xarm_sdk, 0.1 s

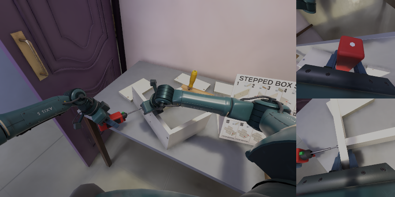R 535 -207 89, 53 7 -85, 12 -99 0, 18. L 535 -36 76, -4 -52 -85, 98 15 -14, 42. Base. Head -22 42. Camera 107 -31 580, 69 -28 -67, -37 -93 0
right.set_servo_cartesian([534.6, -207.2, 89.0, 179.9, -32.2, 7.2])
right.set_gripper_position(138)
left.set_servo_cartesian([535.3, -35.8, 76.2, -170.7, 30.4, 103.3])
left.set_gripper_position(324)
base.move(0.0, 0.0, 0.0)
head.move(-21.9, 42.0)

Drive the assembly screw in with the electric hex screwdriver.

right.set_servo_cartesian([531.6, -196.3, 88.9, 180.6, -31.9, 9.2])
right.set_gripper_position(4)
left.set_servo_cartesian([536.3, -45.6, 78.1, -172.5, 30.9, 102.5])
left.set_gripper_position(249)
base.move(0.0, 0.1, 0.0)
